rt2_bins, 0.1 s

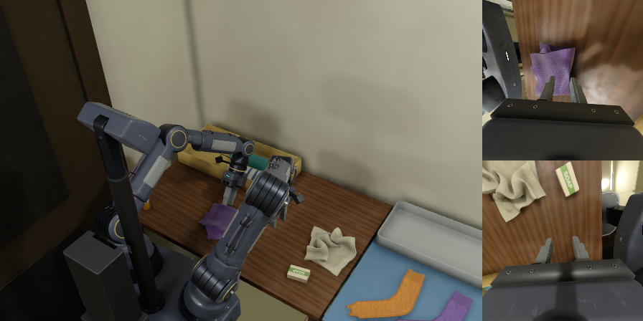R 404 -203 159, -8 0 -100, -99 15 8, 39. L 477 68 51, -58 -2 -81, 81 -1 -58, 30. Base. Camera -607 -828 1376, 62 47 -63, 57 -82 -5

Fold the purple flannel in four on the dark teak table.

0 124 139 125 127 128 120 165 129 130 133 126 124 128 186 128 128 128
